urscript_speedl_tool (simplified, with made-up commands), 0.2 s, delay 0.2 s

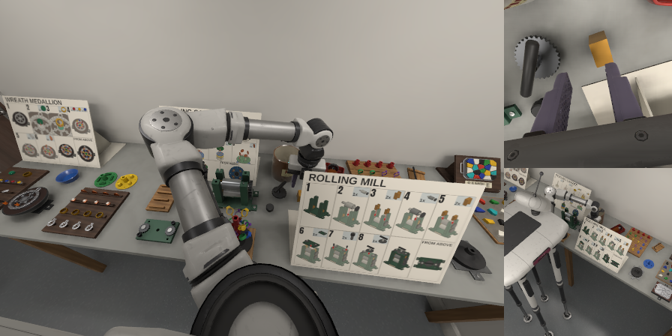R 176 485 387, 0 100 1, 98 0 -22, 34. Base. Head 9 46. Camera 1458, 0 72 70, 100 0 0

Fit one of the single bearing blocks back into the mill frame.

speedl(in_tool([0.001, 0.007, 0.005, 0.00, 0.01, -0.05]), a=5)
rq_move(175)
set_base([0.000, 0.000, 0.00])
set_head([0.00, 0.00])
